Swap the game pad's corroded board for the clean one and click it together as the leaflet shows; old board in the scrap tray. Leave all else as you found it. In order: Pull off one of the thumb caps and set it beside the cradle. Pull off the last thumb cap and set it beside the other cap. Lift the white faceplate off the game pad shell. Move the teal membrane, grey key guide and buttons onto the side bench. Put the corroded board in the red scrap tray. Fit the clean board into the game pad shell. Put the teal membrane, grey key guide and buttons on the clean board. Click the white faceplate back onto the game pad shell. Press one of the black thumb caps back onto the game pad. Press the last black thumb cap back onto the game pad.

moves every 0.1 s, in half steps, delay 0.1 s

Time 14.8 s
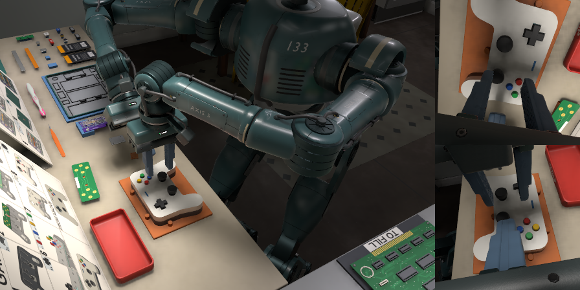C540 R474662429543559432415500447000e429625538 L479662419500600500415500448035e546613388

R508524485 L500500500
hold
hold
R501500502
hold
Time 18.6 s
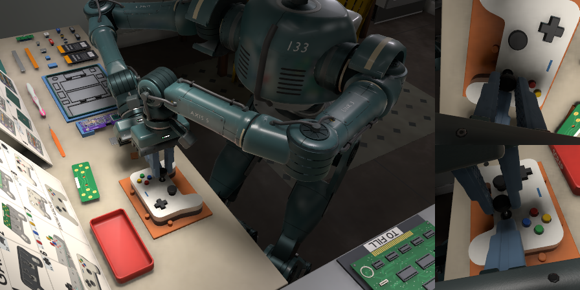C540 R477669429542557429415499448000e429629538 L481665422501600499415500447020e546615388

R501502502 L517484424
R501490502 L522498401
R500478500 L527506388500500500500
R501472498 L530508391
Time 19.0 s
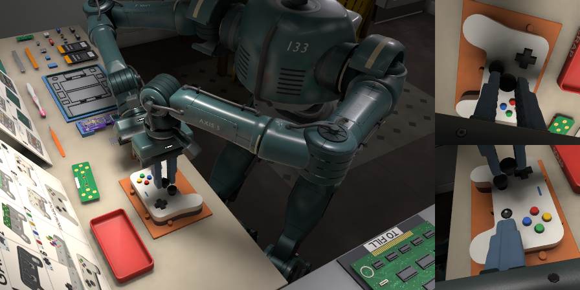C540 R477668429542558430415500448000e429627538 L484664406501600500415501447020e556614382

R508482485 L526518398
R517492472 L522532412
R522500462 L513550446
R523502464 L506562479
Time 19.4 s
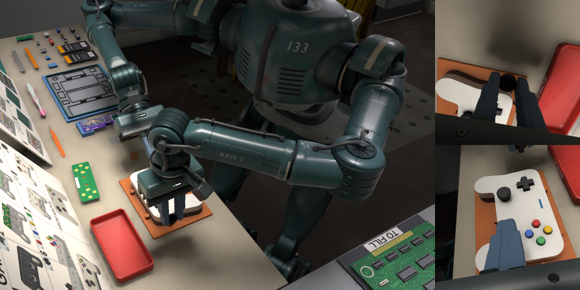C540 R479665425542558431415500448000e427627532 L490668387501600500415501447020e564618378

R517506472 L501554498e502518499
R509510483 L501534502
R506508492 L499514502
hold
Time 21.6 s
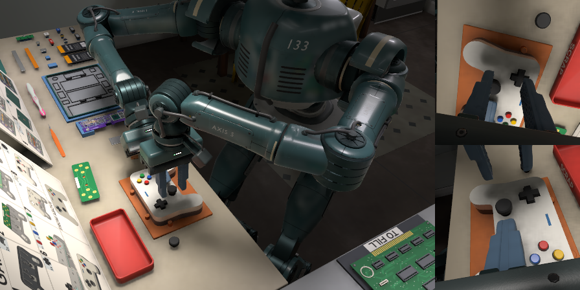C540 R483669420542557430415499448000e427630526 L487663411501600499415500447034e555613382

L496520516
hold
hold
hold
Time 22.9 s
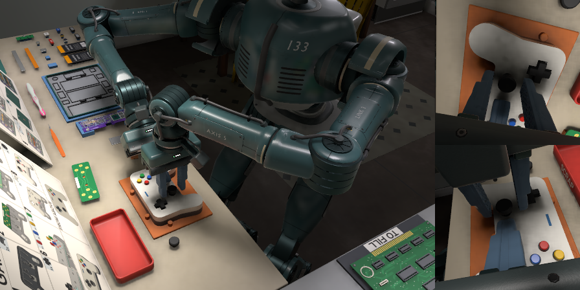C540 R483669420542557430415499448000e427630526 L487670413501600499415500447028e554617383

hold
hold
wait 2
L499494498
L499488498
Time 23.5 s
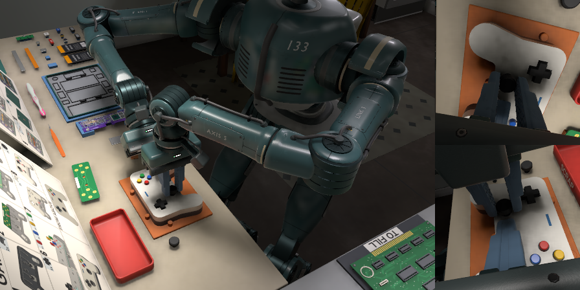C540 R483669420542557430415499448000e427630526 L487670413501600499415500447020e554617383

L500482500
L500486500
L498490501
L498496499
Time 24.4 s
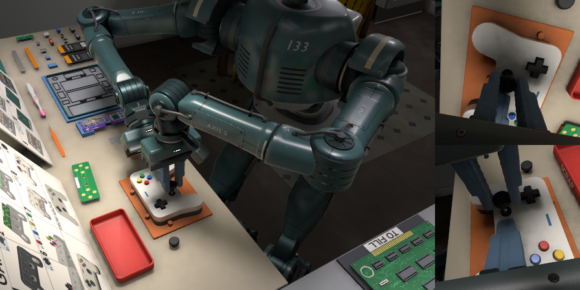C540 R482669420542557430415499448000e427630526 L488665411500600499415500447020e557615381

R498490501 L553504419e570498468
R500478500 L554524417
R501472502500500500500 L546538430
R495482510 L526554461
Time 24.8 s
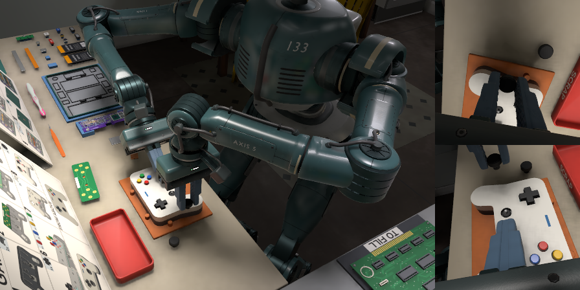C540 R482666420542559431415499448000e427629526 L500668394500600500415500447020e571617375

R489494518 L508560485
R490504516 L500550500
R494512508 L500532500
R499510502 L500514500
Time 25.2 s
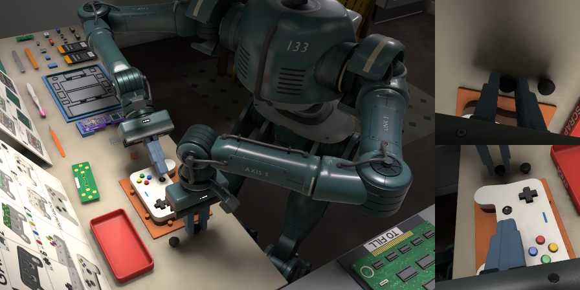C540 R481665423542559431415499448000e427628529 L501677392501600500415501447020e573622375

hold
L500502500
hold
L500502500500500500514
hold
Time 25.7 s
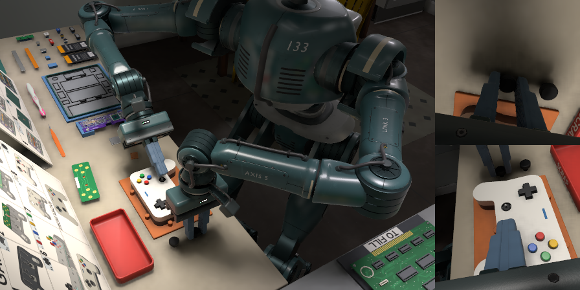C540 R481666423542559431415500448000e427628530 L501678392501600499415500447020e573622375

hold
hold
hold
hold
R500504500 L500472500500500500540
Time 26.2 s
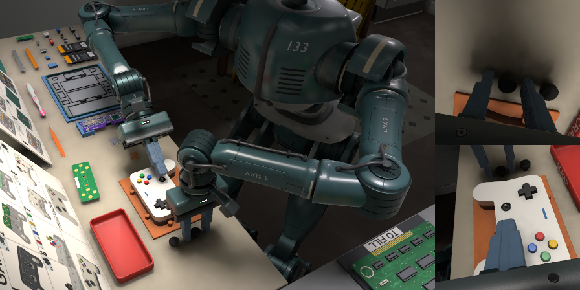C540 R481666423542559431415499448000e427628530 L501678392501600499415500447034e573622375

R500508500 L499444502500500500540
R500510500 L486428515501500502540
R500508500 L470436532500500500540e464464511
R498508501 L449460553500500500533e438472523
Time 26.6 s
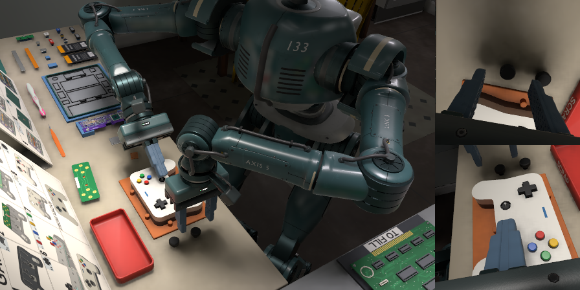C540 R481668423542559431415499448000e427628529 L499667394500600500415500447061e570616376

R499508502 L435486570e424486531
L427504576e416502540
R499506502 L428500574e421500543
L450514555e443506534
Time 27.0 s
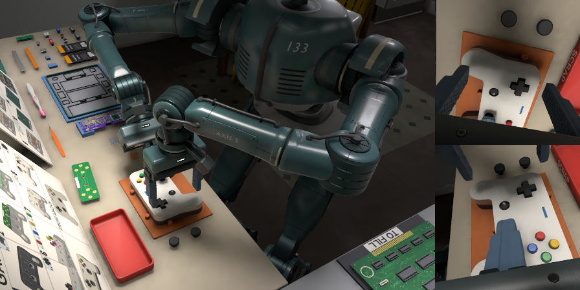C540 R481668423542558430415499448000e427629530 L485664408500600500415500447090e553614383

L469522535e463506524
L485520513
hold
hold
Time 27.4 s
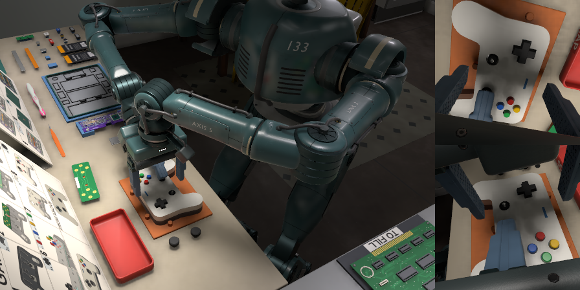C540 R481668423542558430415499448000e427629530 L479667414500600500415500447090e548615387

hold
L501518502
L501532504500498500500
L501536502
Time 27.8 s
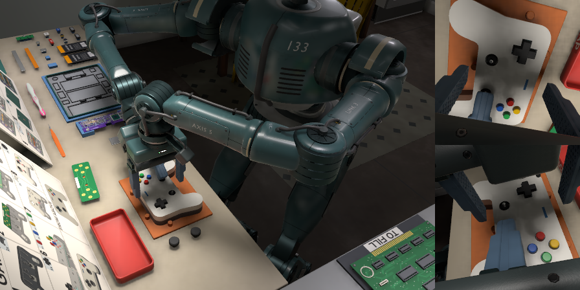C540 R481668423542558430415499448000e427629530 L480670415500600500415500447090e548617386

L500528500
L500516500
hold
hold
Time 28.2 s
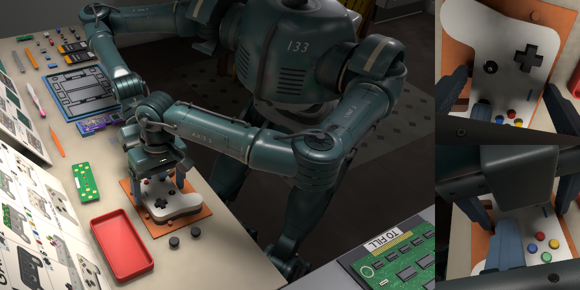C540 R481668423542558430415499448000e427629530 L480674415500600499416500446090e549619386

L500500500500500500460
L500500500500500500460
L498500501500500500460
L498500501500500500460
L500500500500500500490
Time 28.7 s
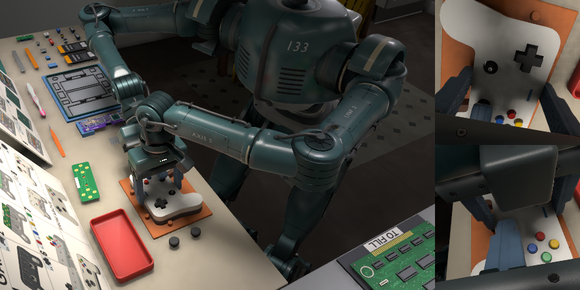C540 R481668423542558430415499448000e427629530 L480674415500600499416500446077e549619386

L500500500499500498490
L500500500499500498490
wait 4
R499512504 L500498500
R497516505 L500494500
R497518505 L500490500
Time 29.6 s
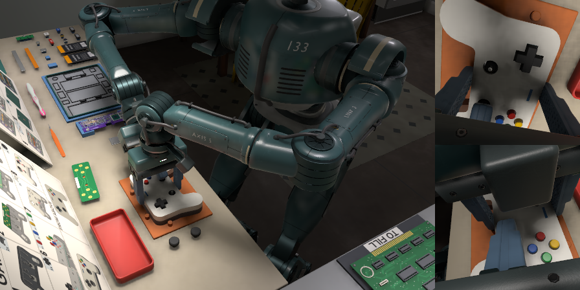C540 R481668423542557430415499448000e428630530 L480674415500600499416500446077e548619386

L500486500
L498488501
L498488501
L498488501502500501500
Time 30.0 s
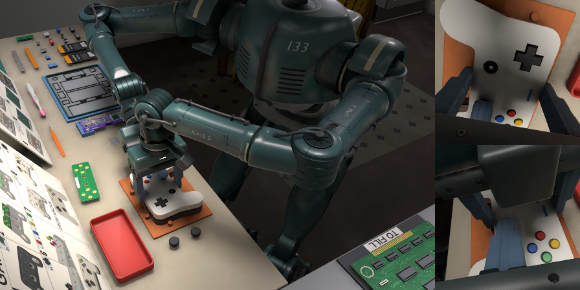C540 R481668423542557429415499448000e428630530 L480673415501600498416500446078e548618387

L498488501
hold
hold
R495500510507500502540
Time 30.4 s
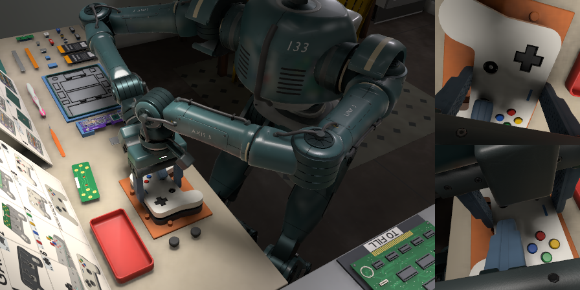C540 R481668423542556429415499448000e428630530 L480673415500600498416499446077e548618387

R490482516507500504540
R481468529515500508540
R472460538521500513540 L503498497
R463458544528500517500e499456517 L503484497
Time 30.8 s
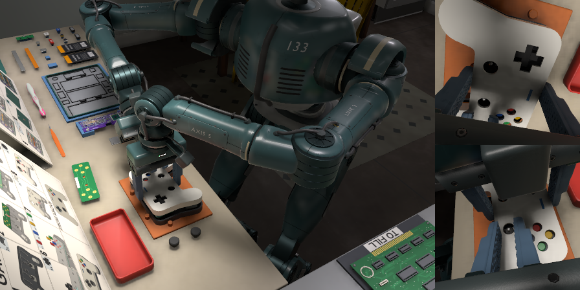C540 R477663428539565435415499448026e427625533 L479671415500600500416500446077e548618386

R459460550533500519500e498454509 L506468492
R464466540535500521500 L524470470
R473478523535500521500 L543486443500500500500
R488490495534500521500 L556494423e569492460
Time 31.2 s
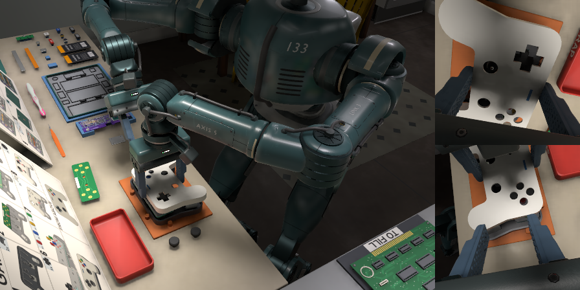C540 R470656436529583452415499448047e427617532 L484666409500600499416499446077e554616383

R499504475534500521500 L563498416
R506512463534500521500 L564498416
R508514458534500521500 L563500416
R510514455534500521500 L563498416
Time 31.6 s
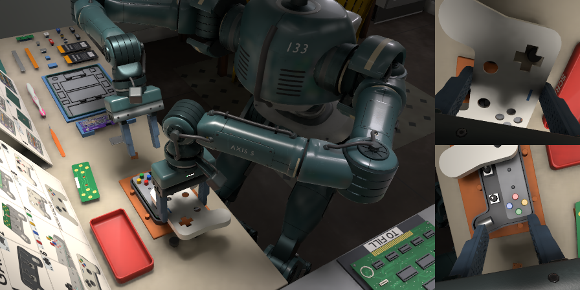C540 R470658428513596477415499448047e427612510 L499665389500600500416500446077e570616376

R511514453534500521500 L560498421
R513520452531500520500 L547498436e553498488
R515526454528500517500e524486434 L534500452e539494492
R516534457518500511500 L519500473
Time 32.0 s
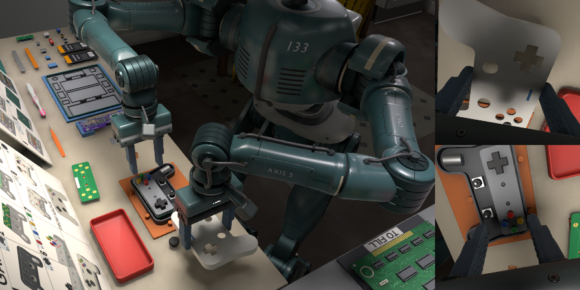C540 R473662420502600496415499448047e434607487 L507665378500600500416500446077e582615373

R517536466
R513524479
hold
hold
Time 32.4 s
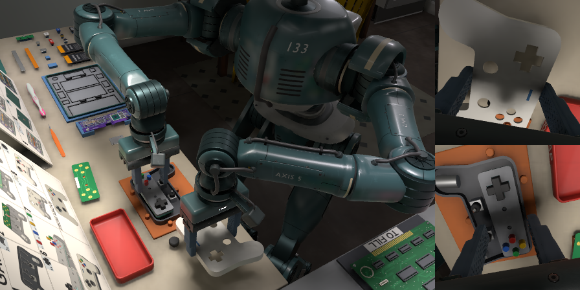C540 R475667415500600500415499448047e438609480 L508665377500600499416500446077e583615373

hold
R500518500497498503500
R500536500495498506500
R500540500497498505500
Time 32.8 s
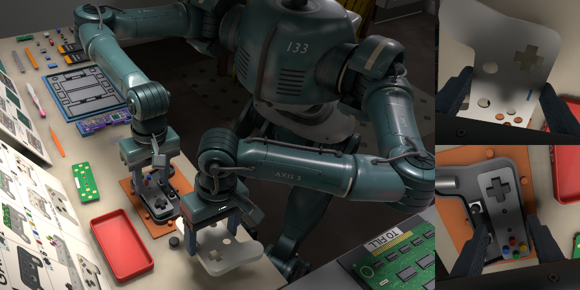C540 R475670415498600498415497447047e438610480 L508665377500600499416500446077e583615373

R500528500
R500516500
hold
hold
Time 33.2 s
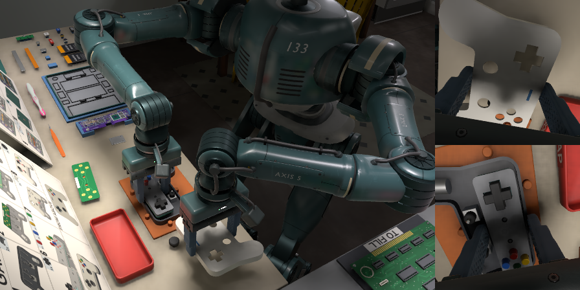C540 R475674415497600497415496447047e438612480 L508665377500600500416500446077e583615373

hold
R500500500500500500460
R500500500500500500460
R500500500500500500460
R500500500500500500490
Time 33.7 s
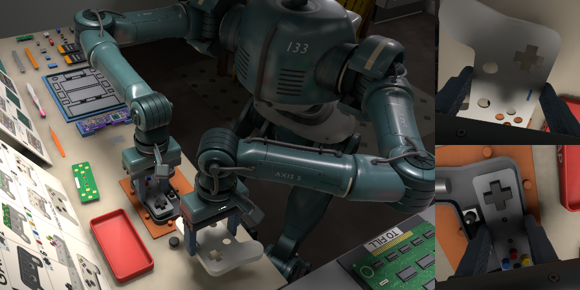C540 R475674415497600497415496447039e438612480 L508665377500600500416500446077e583615373

R500500500500500500490
R500500500500500500490
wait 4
R500494500
R500486500
R500482500
R500484500
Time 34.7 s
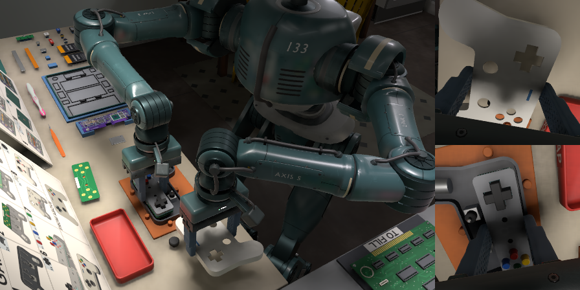C540 R475672415497600497415496447039e438611480 L508665377500600500416500446077e583615373

hold
R499496498
hold
hold
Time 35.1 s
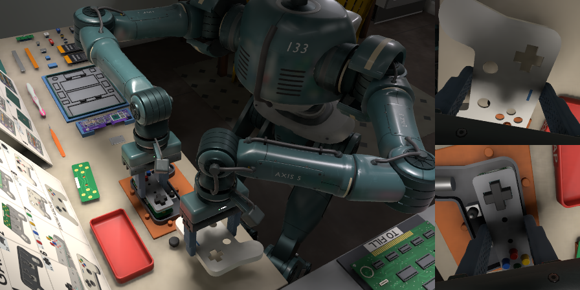C540 R475671415497600497415496447039e438611480 L508665377500600500416500446077e583615373

R498486515
R495476533
R489480560
R487496581501500498500
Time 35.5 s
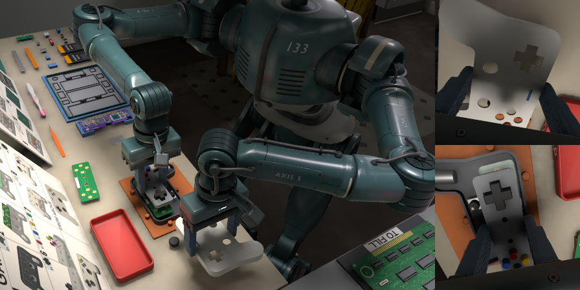C540 R475668419497600497415495447039e435609486 L508665377500600500416500446077e583615373

R485504594503500497500
R485504596
R485504594
R485504594502500499500
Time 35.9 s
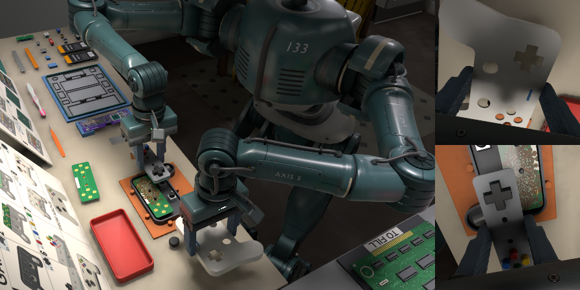C540 R472668438498600498416497447039e429610503 L508665377500600500416500446077e583616373

R485504594503500497500
R486506592e490504593
R487516581e496506585
R489526566502500499500
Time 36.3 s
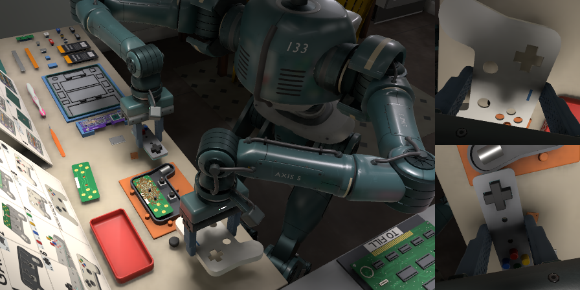C540 R468669457499600499415498447039e426611522 L508665377500600500416500446077e583615373

R493540540
R498546515
R501538502
R500524500
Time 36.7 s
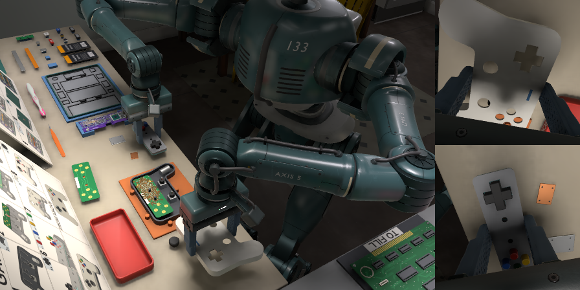C540 R467678464499600500415499447039e426615527 L508665377500600500416500446077e583615373

hold
hold
hold
R500500500500500500510
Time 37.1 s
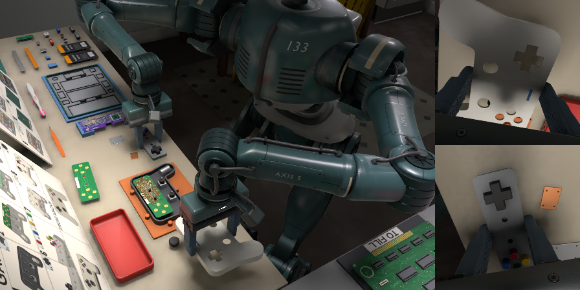C540 R467680464499600499415499447039e426616527 L508665377500600500416500446077e583615373

R500500500500500500508
hold
hold
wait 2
R500474500
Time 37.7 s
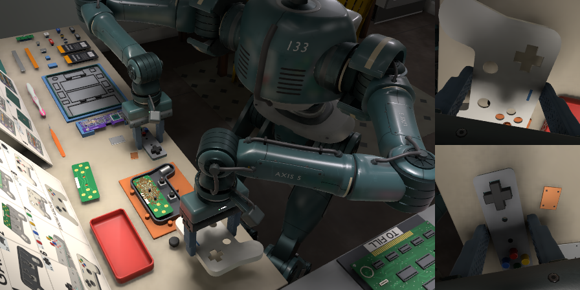C540 R467680464499600499415499447047e426616527 L508665377500600500416500446077e583615373

R501446496
R502432480
R506438458
R511460432e502474424
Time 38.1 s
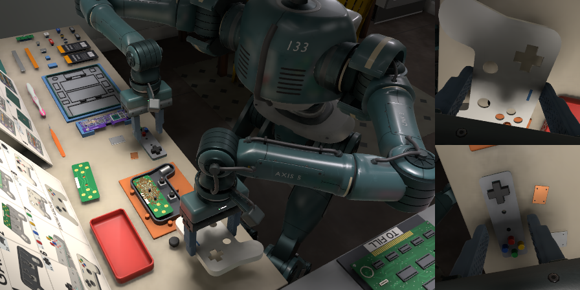C540 R468668460499600499415499447047e426611523 L508665377500600499416500446077e583615373

R515484410e507476404
R518498401e513488396
R516500399e518496401
R517498399e524498405
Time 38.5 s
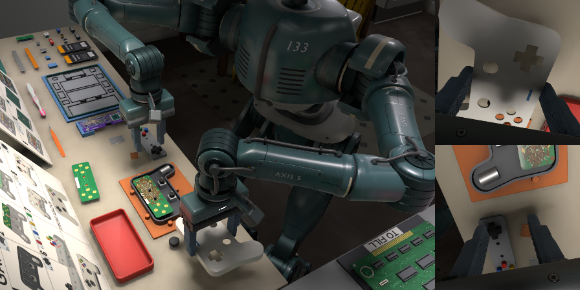C540 R471665441499600500415499447047e429608503 L508665377500600499416500446077e583615373

R516500399e529500410
R516500401e533502415
R514502408e536498424
R510512430e529506443
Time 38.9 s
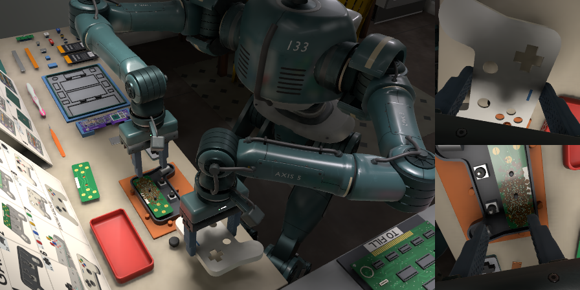C540 R475666419500600500415500447047e436608485 L508665377500600499416500446077e583615373

R506520457
R503516482
hold
hold
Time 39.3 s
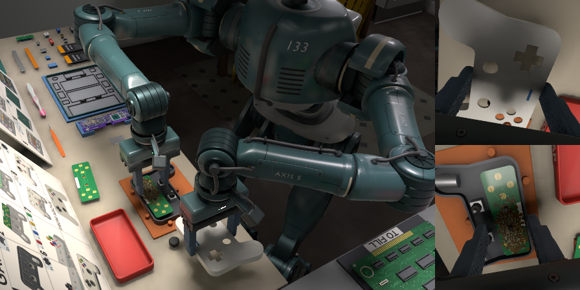C540 R476668415499600500415499447047e438609480 L508665377500600499416500446077e583615373

hold
R498518501
R498532499
R498534501
R500526500
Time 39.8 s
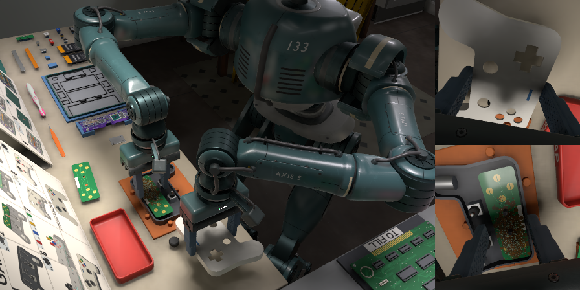C540 R475672415499600500415499447047e438612480 L508665377500600500416500446077e583615373

hold
R500504500
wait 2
R500502500500500500460
R500502500500500500460
R500502500500500500460
hold
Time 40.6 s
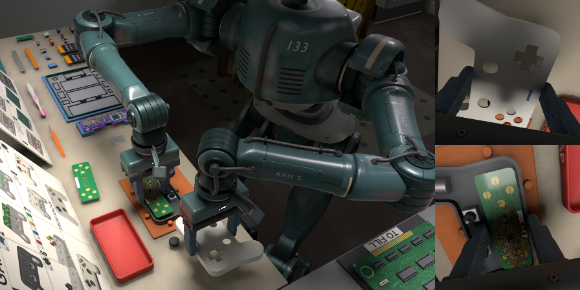C540 R475675415499600499415499447047e438613480 L508665377500600499416500446077e583615373

hold
R500500500499500498460
R500502500500500500490
R500502500500500500490
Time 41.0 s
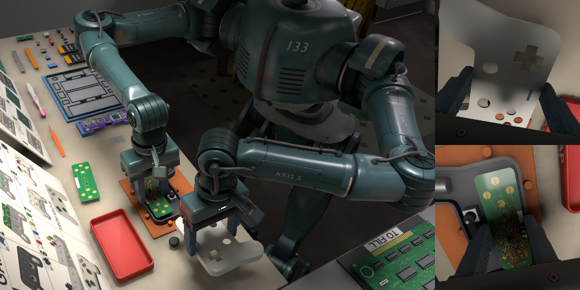C540 R475675415500600499415499447039e438613480 L508665377500600500416500446077e583615373

R500502500500500500490
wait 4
R500480500
R498462494
R488460468500502500500
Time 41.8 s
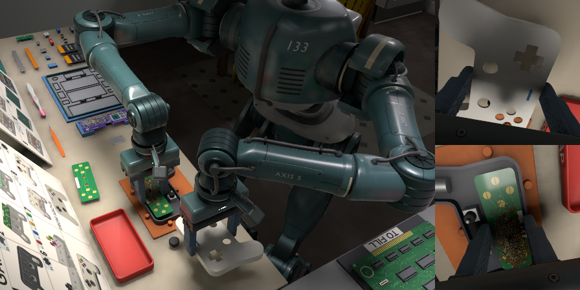C540 R475672415499600499415499447039e438611480 L508665377500600500416500446077e583615373

R477476438
R466492416500502500500
R463500405500504500500
R463504405
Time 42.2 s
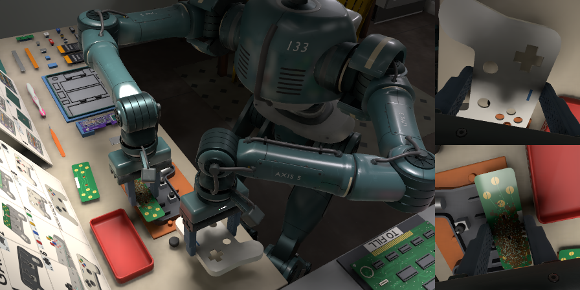C540 R470668402500600500415500448039e445611470 L508665377500600499416500446077e583615373

R464506408499504502500
R472512429
R482518453
R491514478
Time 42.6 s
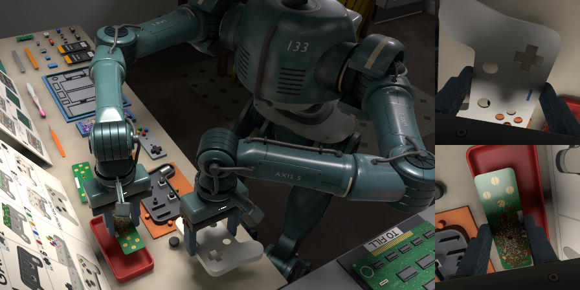C540 R464670385500600500413500450039e456614459 L508665377500600499416500446077e583615373

hold
hold
R498500501
R500504500
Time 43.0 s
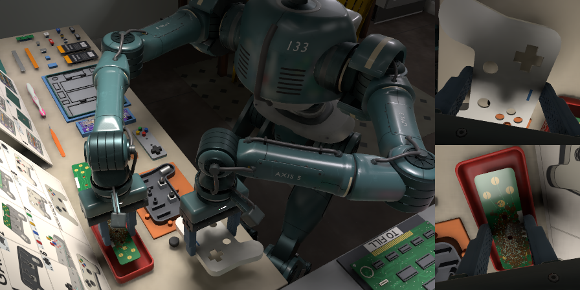C540 R463671384499600500413499450039e457614459 L508665377500600500416500446077e583615373

R502520499500498500500
R502536501500494500500
R502538499
R500528500
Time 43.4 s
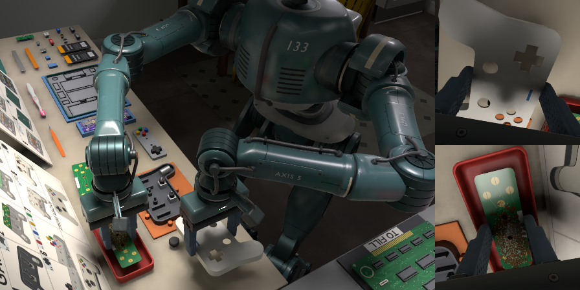C540 R463676384499600500415499448039e457617458 L508665377500600500416500446077e583615373

R500514500
hold
hold
hold
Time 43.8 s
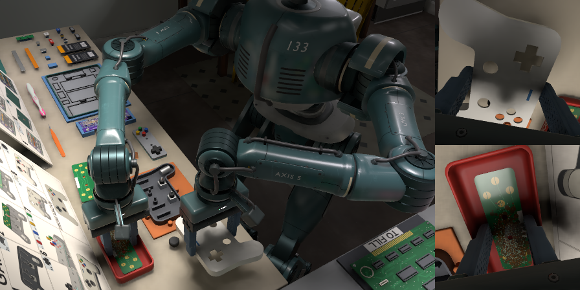C540 R463679384499600500415499448039e457618458 L508665377500600500416500446077e583615373

R500500500500500500510
R500500500500500500504
hold
hold
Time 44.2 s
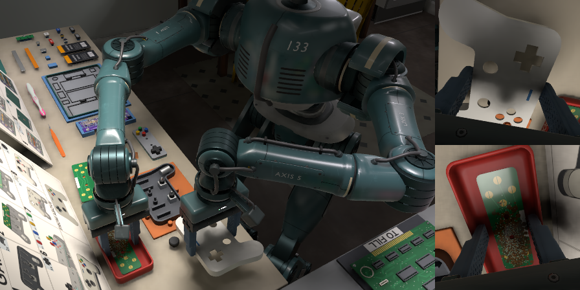C540 R463679384499600500415499448043e457618458 L508665377500600500416500446077e583615373

hold
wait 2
R500474500
R499448502
R489438518500502500500
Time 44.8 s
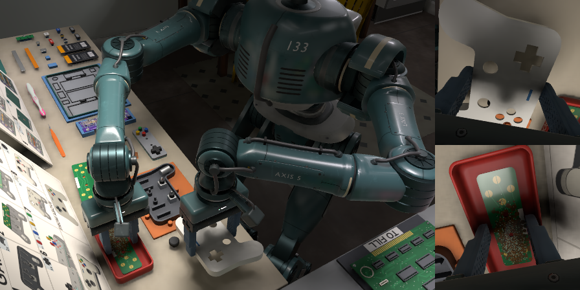C540 R463673384499600500415499448043e457616459 L508665377500600500416500446077e583615373

R476448537500504500500
R458470561500504500500
R448492578499506498500
R444504586501506498500
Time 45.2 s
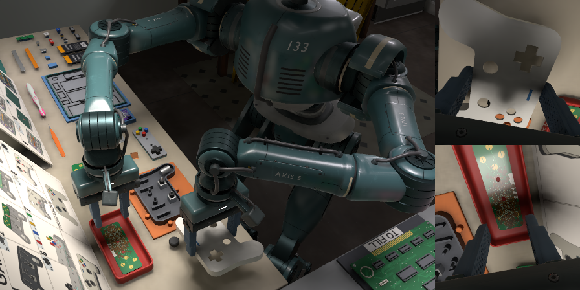C540 R454667397499600499413499451043e445611470 L508665377500600500416500446077e583615373

R443506588502508499500
R443504588502508499500
R443504588500506500500e453496587
R444504584500506500500e461496587
